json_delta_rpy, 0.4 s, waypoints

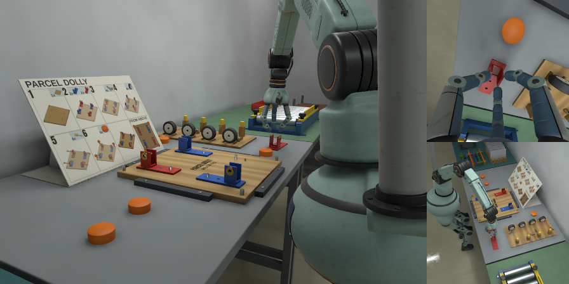R 251 -519 886, 0 0 -100, 99 -17 0, 29, tips 0 -23 146, 19 11 147, -20 11 147. Base. Camera -43 635 1114, 41 -88 -24, -90 -43 2

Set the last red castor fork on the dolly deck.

{"arm": {"position": {"x": -14.6, "y": -15.7, "z": -2.4}, "rotation": {"roll": -0.2, "pitch": -0.1, "yaw": 5.6}, "thumb": {"thumb_x": 0.0, "thumb_y": -0.1, "thumb_z": 0.0}, "index": {"index_x": 0.3, "index_y": 0.1, "index_z": 0.1}, "middle": {"middle_x": -0.1, "middle_y": 0.0, "middle_z": 0.1}}, "base": {"forward": -0.1, "left": 0.0, "turn_left": 0.0}}
